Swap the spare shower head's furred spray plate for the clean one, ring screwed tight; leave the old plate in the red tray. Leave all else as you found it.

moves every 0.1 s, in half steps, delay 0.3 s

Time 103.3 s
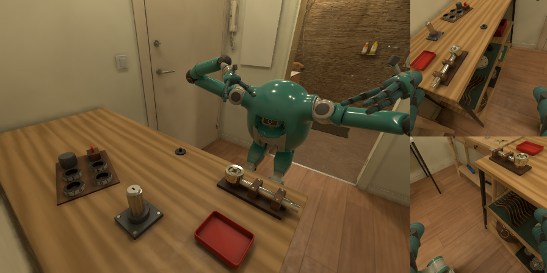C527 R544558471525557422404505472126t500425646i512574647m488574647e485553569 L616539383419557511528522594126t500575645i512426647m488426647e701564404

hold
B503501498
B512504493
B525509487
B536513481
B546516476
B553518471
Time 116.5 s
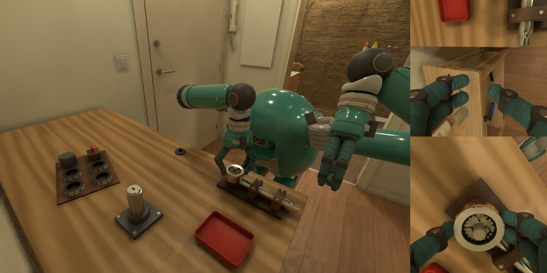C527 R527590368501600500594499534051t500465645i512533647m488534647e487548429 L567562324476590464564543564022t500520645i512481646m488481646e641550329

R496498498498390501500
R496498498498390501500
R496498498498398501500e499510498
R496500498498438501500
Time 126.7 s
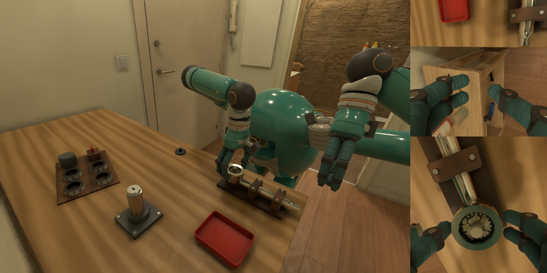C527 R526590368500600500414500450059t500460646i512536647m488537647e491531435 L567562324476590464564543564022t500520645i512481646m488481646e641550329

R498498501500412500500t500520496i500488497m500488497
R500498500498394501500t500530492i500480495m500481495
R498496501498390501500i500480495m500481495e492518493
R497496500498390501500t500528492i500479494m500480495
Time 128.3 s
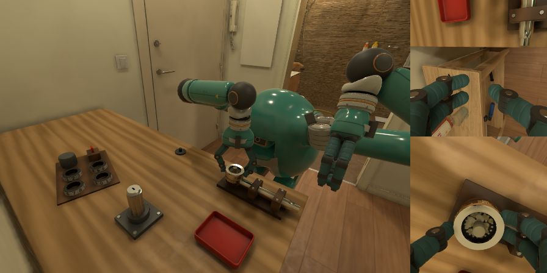C527 R527589368500600501600500493051t500465645i512533647m488533647e487543431 L567562324476590464564543564022t500520645i512481646m488481646e641550329

R494494499498390501500
R494494499498392501500e499508498
R494496499498392501500
R494496499498392501500
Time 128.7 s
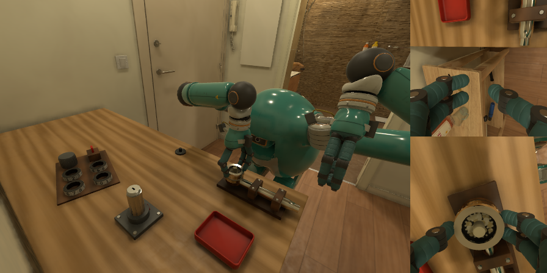C527 R527589368500600501572499569052t500465645i512533647m488534647e487546430 L567562324476590464564543564022t500520645i512481646m488481646e641550329

R494494499498400501500
R494496499498438501500e498502501
R494496499498478501500
hold
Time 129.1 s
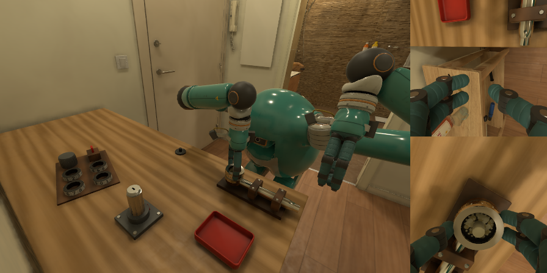C527 R527589368500600501499499600052t500464646i512533647m488533647e487549429 L567562324476590464564543564022t500520645i512481646m488481646e641550329

Rt500517496i500485497m500485497
Rt500513498i500489498m500489498
Rt500504499i500496499m500496499
R494498499t500499500i500501500m500501500
R496500498t500498500i500502500m500502500
R496502498500508500500t500497500i500503500m500503500
R497502500500546500500t500496500i500504500m500504500e498488507
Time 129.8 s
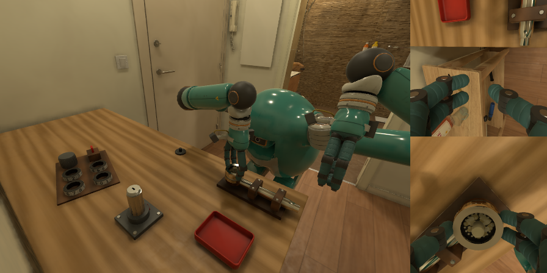C527 R527589368500600501480500598053t500463646i512533647m488533647e487550429 L567562324476590464564543564022t500520645i512481646m488481646e641550329

R500500500500588500500t500496500i500506500m500505500e500468513
R502498499502606499500t500499500i500504500
R502500499502608499500m500502500e503478508
R500500500502610499500i500501500
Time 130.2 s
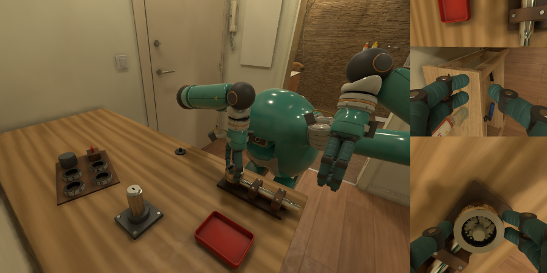C527 R526590368500600500504500600060t500459646i512536647m488537647e487549429 L567562324476590464564543564022t500520645i512481646m488481646e641550329

R500500500500610500500
R500500500500608500500e504482505
R500500500502610499500
R500500500502610499500
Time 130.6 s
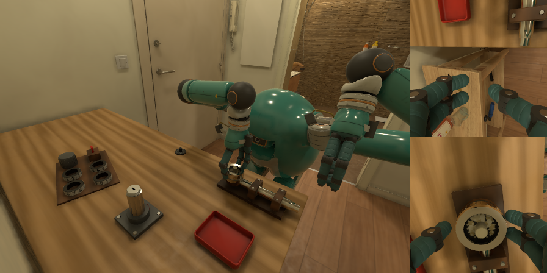C527 R526589368500600500576500565064t500458646i512539647m488540647e487543431 L567562324476590464564543564022t500520645i512481646m488481646e641550329

R500500500502608499500e503482508
R500500500502608499500
R501498502500610500500
R500500500500610500500
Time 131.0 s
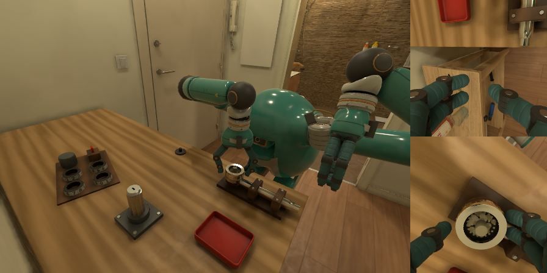C527 R526590368500600500599500487064t500459646i512540647m488540647e488540432 L567562324476590464564543564022t500520645i512481646m488481646e641550329

R500500500502610499500
R502500499500608497500
R502500499500608497500e508478507
R500500500502610499500
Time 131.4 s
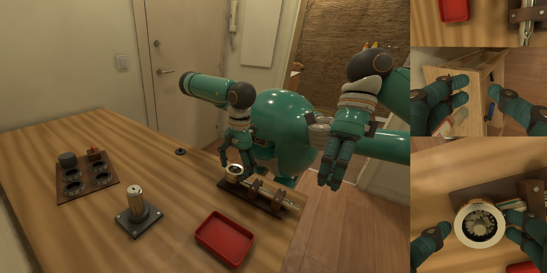C527 R526590368499600500565500424064t500459646i512540647m488540647e489537433 L567562324476590464564543564022t500520645i512481646m488481646e641550329

R500498500502610499500
R500500500502610499500e512476506
R500500500502608499500t500504500i500496500m500496500
R500498500500608500500t500505500i500495500m500495500e505490504
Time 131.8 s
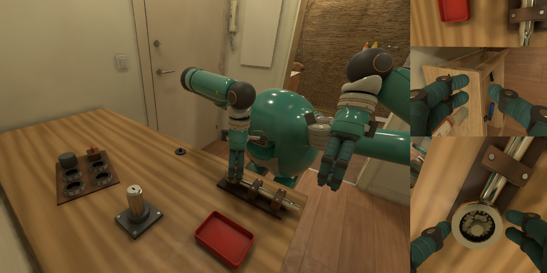C527 R526590368500600500478500402064t500459646i512540647m488540647e491533434 L567562324476590464564543564022t500520645i512481646m488481646e641550329

R500500500502600499500t500505500i500495500m500495500
R500500500502564499500t500500499i500495500m500495500
R500500500500514500500t500501500i500499500m500499500
R499500498498458501500t500508499i500495499m500495499
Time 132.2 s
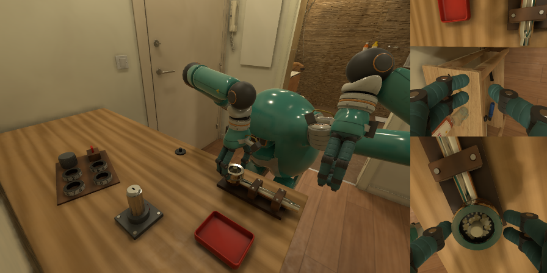C527 R526590368500600500414500449059t500461646i512536647m488537647e492529435 L567562324476590464564543564022t500520645i512481646m488481646e641550329

R499498498498412501500t500520496i500487497m500487497
R498498501498394501500t500530491i500480495m500479495e488520494
R497498500498390501500t500530491i500480495m500480495
R496496501498392501500m500480495
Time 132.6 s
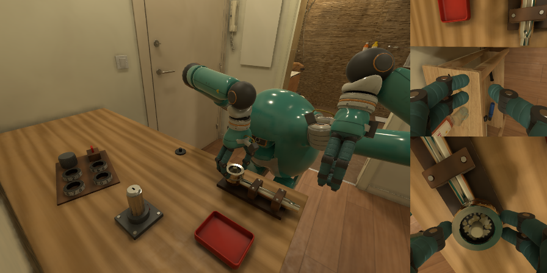C527 R526589368500600500416500445054t500462646i512533646m488533646e492529435 L567562324476590464564543564022t500520645i512481646m488481646e641550329

R496494501498392501500t500526493i500482496m500481496e494516495
R494492499498390501500t500524494i500483496m500483496
R494492499498390501500t500523494
R494492499498390501500t500522495i500484497m500484497e499504498
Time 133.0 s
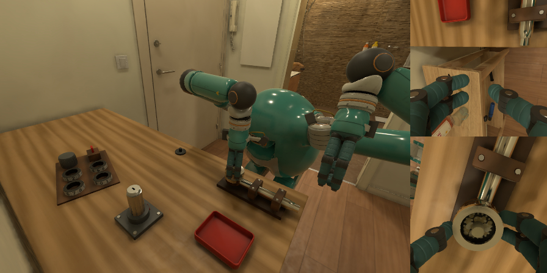C527 R527590368500600500484500401051t500464645i512532646m488532646e490535433 L567562324476590464564543564022t500520645i512481646m488481646e641550329

R494492499500390503500t500521495m500485497e502500499
R494494499498392501500e498510497
R494494499498392501500t500519495
R494494499497390502500t500519496i500484496
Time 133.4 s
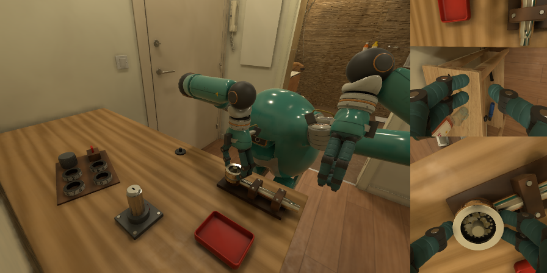C527 R527589368500600500562500422051t500464645i512533647m488533647e488538433 L567562324476590464564543564022t500520645i512481646m488481646e641550329

R496494498497390502500t500518496e496512498
R496494498498390501500t500517496
R496494498498390501500m500484496
R496494498498392501500e500506497
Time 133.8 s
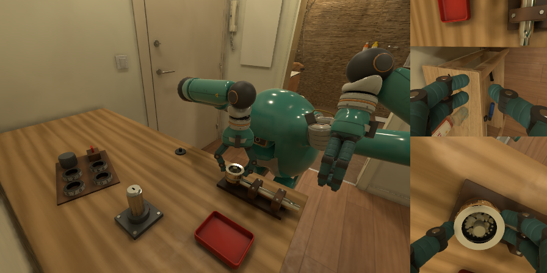C527 R527589368500600500598500483051t500465645i512534647m488534647e487542431 L567562324476590464564543564022t500520645i512481646m488481646e641550329

R496494498497392502500
R496494498497390502500
R496494498498390501500
R497496500498390501500e500506497
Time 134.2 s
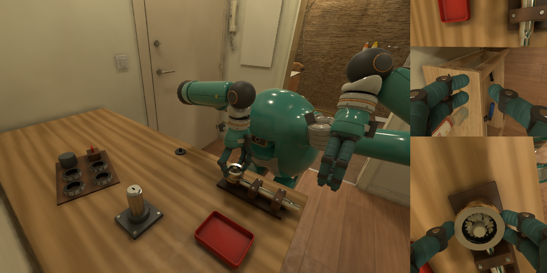C527 R527589368501600501573499568051t500465645i512534647m488534647e487545430 L567562324476590464564543564022t500520645i512481646m488481646e641550329

R497496500498398501500
R497494500498438501500
R497496500498478501500
R497498500
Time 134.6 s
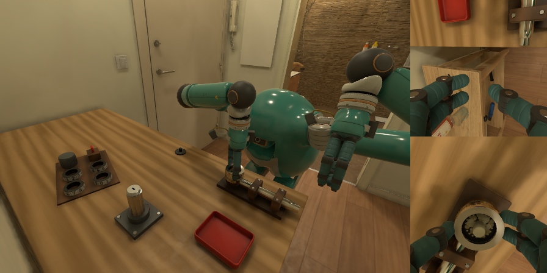C527 R527589368500600500499500600052t500465645i512533646m488534647e487548429 L567562324476590464564543564022t500520645i512481646m488481646e641550329

hold
R497498500t500519496m500484497
R497488500
R497476500
R497466500
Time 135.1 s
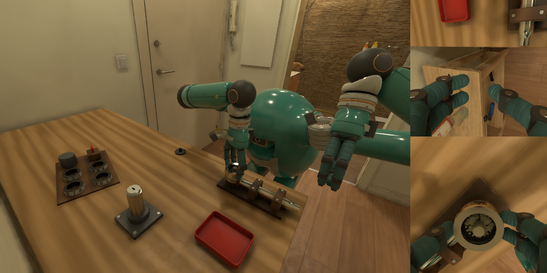C527 R527588368500600500480500598051t500464645i512533646m488533646e487548429 L567562324476590464564543564022t500520645i512481646m488481646e641550329

R500462503 L497500502
R488460514490502503500 L479506521504500499500e473498491
R475462527479506506500 L459512545509500498500e452490487
R467468533472508506500 L442516562510502503500e447488487
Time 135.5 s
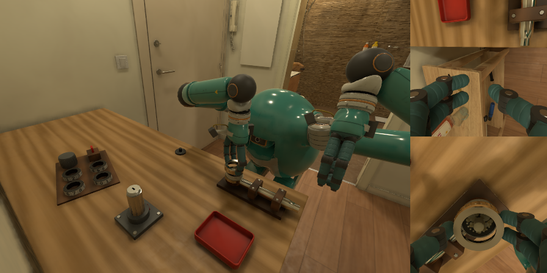C527 R526584368500600500480500598051t500464645i512533646m488533646e488546429 L567562324476590464564543564022t500520645i512481646m488481646e641550329

R467472533468508507500 L434518571507502510500e447486490
R467474536468510507500 L433520574507502512500
R461476541469512506500e449492577 L432520575509504511500
R447478549471514505500 L429522575512504503500e421488495
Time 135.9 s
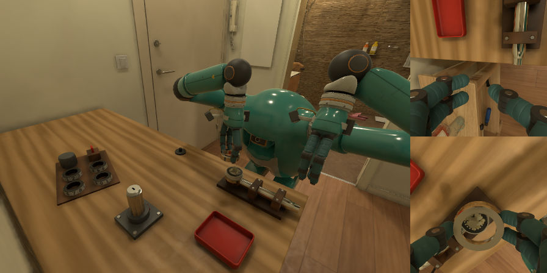C527 R521576372496599486484513598051t500464645i512533646m488533646e481542437 L559564332475592469564540566022t500520645i512481646m488481646e633549327

R436480557474516505500 L431522574517502492500e412476504
R429486565485516504500 L437520566521500481500e411470513
R427492566495518504500 L444520556523500474500e413472519
R426496565501520502500 L453518544522500470500e425476520
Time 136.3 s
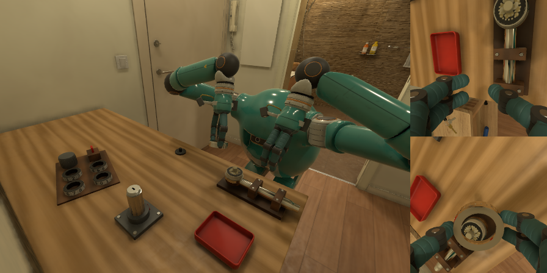C527 R512570380489592463491536593051t500464645i512533646m488533646e470540454 L543569349469592476563539567022t500520645i512481646m488481646e616547325

R426500565504518502500 L461518535520502470500e431480523
R424500566504518502500 L468518530514502476500e442490520
R424500566504520502500 L475516527511500484500e455500514
R424500566502520503500 L485510517
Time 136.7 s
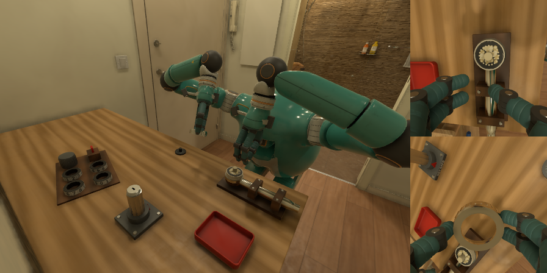C527 R498568393482589458501543590051t500464645i512533646m488533646e462542474 L532573361484598490568519571022t500520645i512481646m488481646e597540329

R426500565502520503500
R426500565502520503500
R426500565502518503500
R426500565504520505500
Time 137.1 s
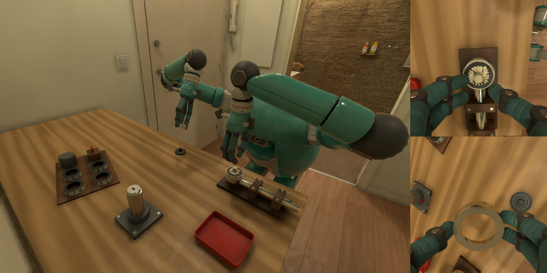C527 R478568409474589463515541590051t500464645i512533646m488533646e460544491 L526577368500600500570500572022t500520645i512481646m488481646e587539332

R424500566505520504500
R426500565504520502500e518502562
R424500566502520503500e521500560
R424498566504520505500
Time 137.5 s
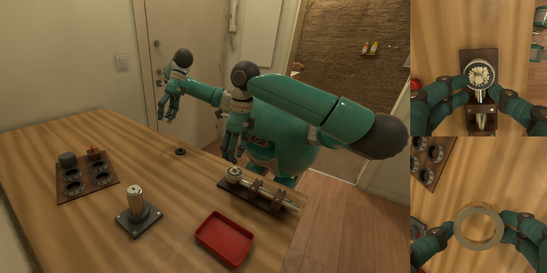C527 R461568424467589470527540588051t500464645i512533646m488533646e461547507 L526577368500600500569500572022t500520645i512481646m488481646e587539332

R426500565505520504500
R430500559504518502500
R438500553500516503500
R450500543498512504500
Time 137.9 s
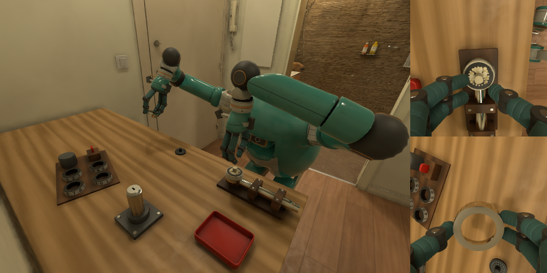C527 R445568439461589478540538584051t500464645i512533646m488533646e465547520 L526577368500600500569500572022t500520645i512481646m488481646e587540332

R466500531498508504500
R482500516
R495500504498502501500
hold
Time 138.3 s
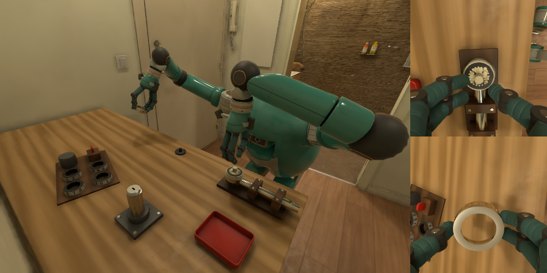C527 R431568451457589483549538579051t500464645i512533646m488533646e469548527 L526577368500600500569500572022t500520645i512481646m488481646e587540332

hold
R500500500 L504526499
L506548498t500497499i500502499m500502499
L506546498t500498500i500502500m500502500
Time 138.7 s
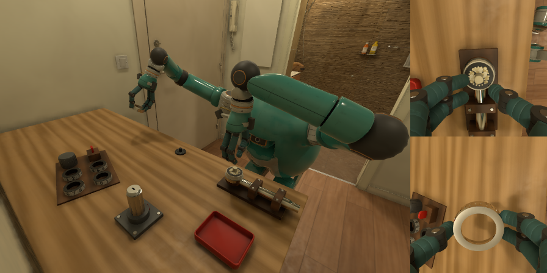C527 R428568453456588483550540577051t500464645i512533646m488533646e470548529 L526577368500600500569500572022t500520645i512481646m488481646e587540332

L503532500t500497500i500502500m500502500
L500518500t500496499i500503500m500503500
Lt500499500i500501500m500501500
Lt500501500
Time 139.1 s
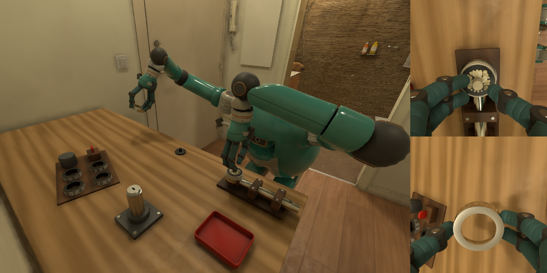C527 R428568453456588483550540577051t500464645i512533646m488533646e470548529 L527584368500600500569500572019t500518645i512482646m488482646e589543330

Lt500498501i500503501m500503501
Lt500497501i500504501m500504501
Lt500496500i500504500m500504500
Lt500495500i500506500m500506500
Lt500495500i500506500m500506500
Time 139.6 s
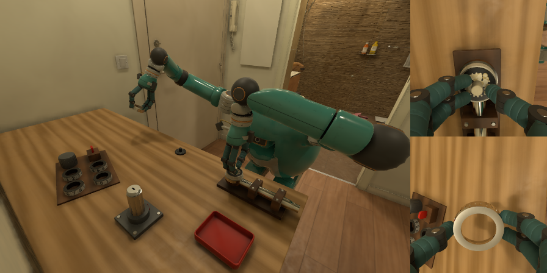C527 R428568453456588483550540577051t500464645i512533646m488533646e470548529 L527587368500600500569500572016t500517645i512484646m488484646e589544330

Lt500495500m500505500
Lt500499499i500502499m500502499
Lt500495498i500504498m500504498
L500498500t500494497i500504497
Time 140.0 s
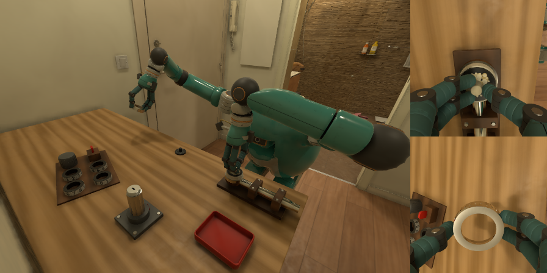C527 R428568453456588483550540577051t500464645i512533646m488533646e470548529 L527587368500600500569500572005t500512646i512489647m488489647e589544330

L500482500t500493497i500505498m500505498
L500464500
L501454502e500474510
L501456502e504466512
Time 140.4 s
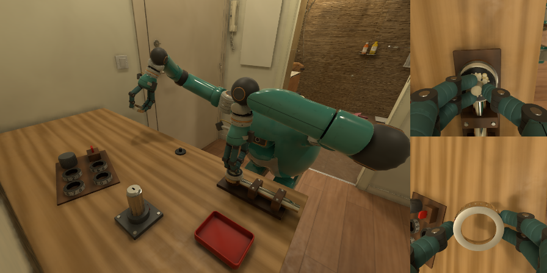C527 R428568453456588483550540577051t500464645i512533646m488533646e470548529 L527587368500600500569500572004t500511646i512490647m488490647e589544330

L500474500e505476509
L500492500
hold
hold
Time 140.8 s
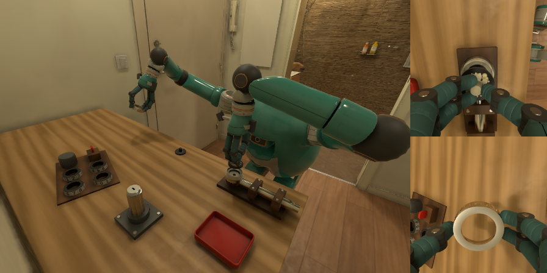C527 R428568453456588483550540577051t500464645i512533646m488533646e470548529 L527578368500600500570500572003t500511645i512490647m488491647e589539331

L494500476496500511500
L490502455489500521500
L490504445486500528500
L487506444483500531500
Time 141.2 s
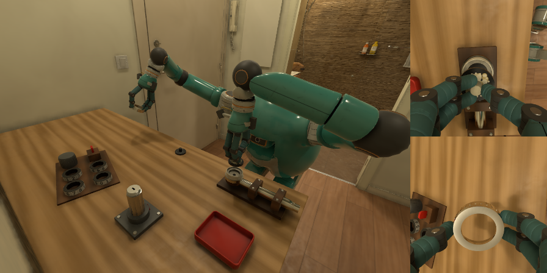C527 R428568453456588483550540577051t500464645i512533646m488533646e470548529 L527577368500600500569500572003t500511645i512490647m488491647e589538332

L485506438482500532500
L484506434481500527500
L480506422487498515500
L477510414496498498500e505508496
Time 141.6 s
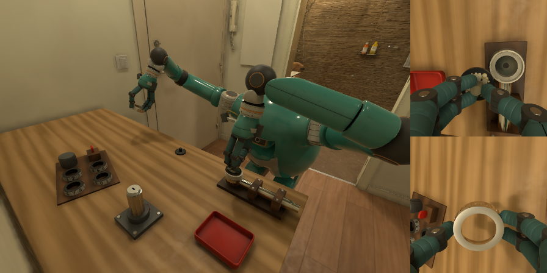C527 R428568453456588483550540577051t500464645i512533646m488533646e470548529 L524577356480597490567521571003t500511645i512490647m488491647e598540328

L475514418507500482500
L477514431515500473500
L481516439517500469500
L483518448520500470500
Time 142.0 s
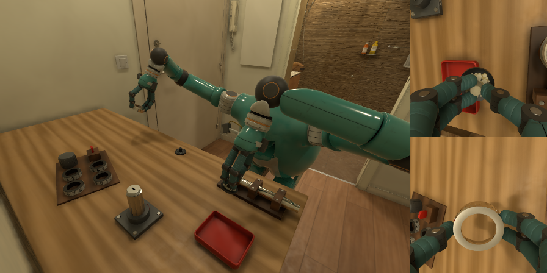C527 R428568453456588483550540577051t500464645i512533646m488533646e470548529 L520579339470593481564535569003t500511645i512490647m488491647e605544326

L485522458519500475500
L489522466514500482500
L494514479505500491500
L498504494500500497500
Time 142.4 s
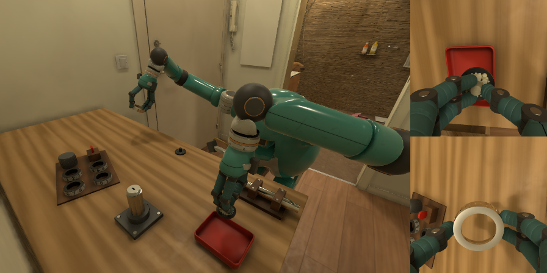C527 R428568453456588483550540577051t500464645i512533646m488533646e470548529 L516583325491599494569511572003t500511645i512490647m488491647e592546328

hold
L500498500
L499502498
L500522497
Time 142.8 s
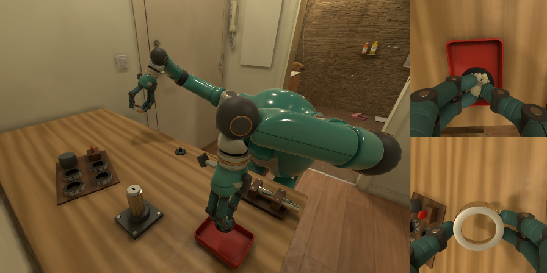C527 R428568453456588483550540577051t500464645i512533646m488533646e470548529 L514586321500600500570500572003t500511645i512490647m488491647e586547330

L502544499
L502550499
L500544500
L500532500
L500522500t500496499i500504499m500504499
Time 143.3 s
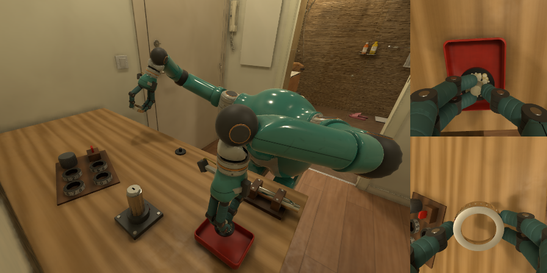C527 R428568453456588483550540577051t500464645i512533646m488533646e470548529 L514591320500600500570500572003t500511645i512490647m488491647e587549329

Lt500499500i500501500m500501500
Lt500501500i500499500m500499500
L500500500t500502500i500498500m500498500
Lt500503500i500496500m500496500
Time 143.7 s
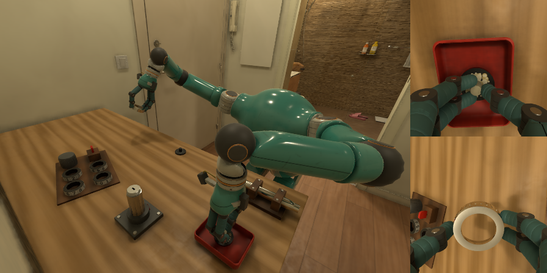C527 R428568453456588483550540577051t500464645i512533646m488533646e470548529 L515599320500600500570500572003t500511645i512490647m488491647e588553327

Lt500504500i500496500m500496500
hold
Lm500498500
hold
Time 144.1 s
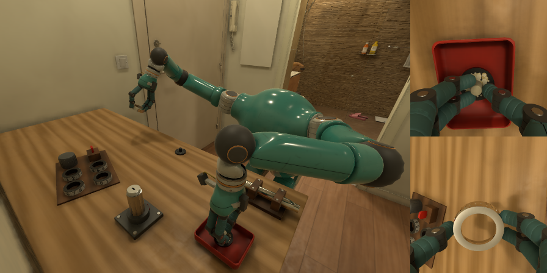C527 R428568453456588483550540577051t500464645i512533646m488533646e470548529 L515599320500600500570500572008t500513646i512488647m488489647e588553327

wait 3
L500488500t500504500i500496500m500496500
L500476500
L500468500
L500464503498500501500
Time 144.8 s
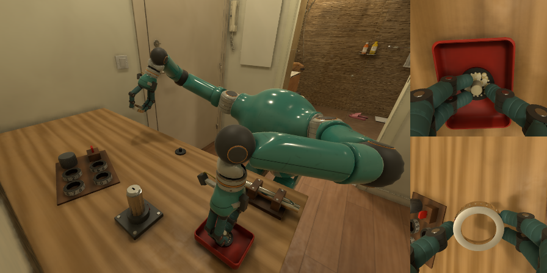C527 R428568453456588483550540577051t500464645i512533646m488533646e470548529 L515599320500600500570500572014t500516646i512485647m488485647e588553327

L495460516492500509500
L492458532486500518500m500499499
L489458539484500525500e536474498
L489462541482500529500
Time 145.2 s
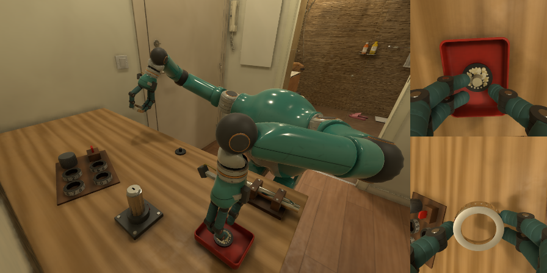C527 R428568453456588483550540577051t500464645i512533646m488533646e470548529 L514592320499600500570501572021t500520646i512482647m488482647e587550328

L487466545482500532500i500500499
L485468552483500533500
L478468567486500531500
L472470582492502529500
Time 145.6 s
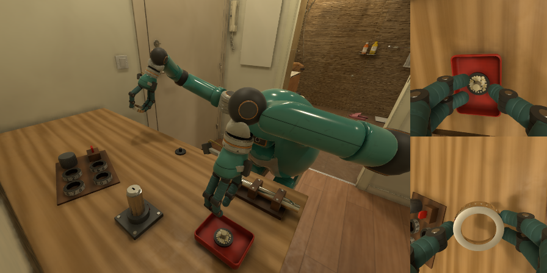C527 R428568453456588483550540577051t500464645i512533646m488533646e470549529 L512583328482598487568522570022t500520646i512481647m488481646e594545328

L467480591500502520500
L464490594506502511500
L460496596509504505500
L463498596511504504500e444486526
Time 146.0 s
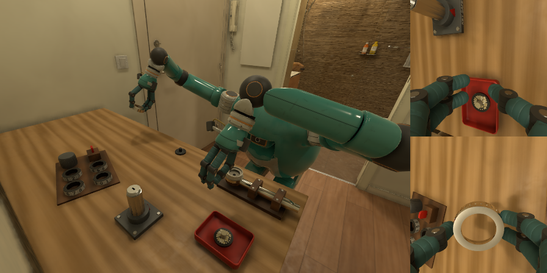C527 R428568453456588483550540577051t500464645i512533646m488533646e470548529 L506576342459589477560544567022t500520646i512482646m488481646e596543328

L463500596511504504500e444488528
L463502596511504504500e442490532
L462502595512502503500
L463500596512502503500
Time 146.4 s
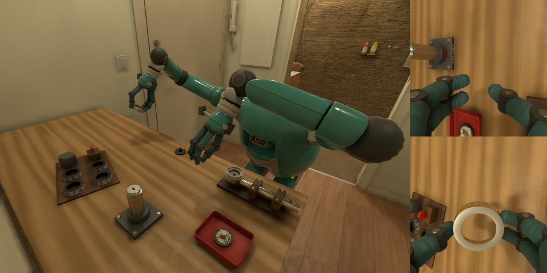C527 R428568453456588483550540577051t500464645i512533646m488533646e470548529 L498575364454587483559544568022t500520646i512481646m488481646e585541332

L463502596512504499500
L462504595511504491500
L465512585510502480500
L467520576507502470500
